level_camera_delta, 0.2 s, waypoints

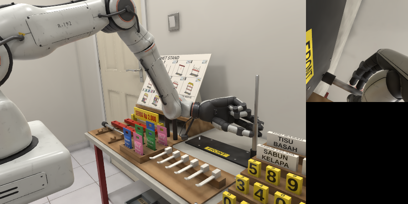R 313 278 687, 51 17 -85, 86 -2 51, 21, tips 22 44 176, 34 86 178, 10 87 178, -14 61 81, -31 59 73. Base. Camera 376, -1 22 97, 100 7 0

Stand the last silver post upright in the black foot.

R501499500500500499505t499499500i500503500m500503500r500498507l501498507 B500500500
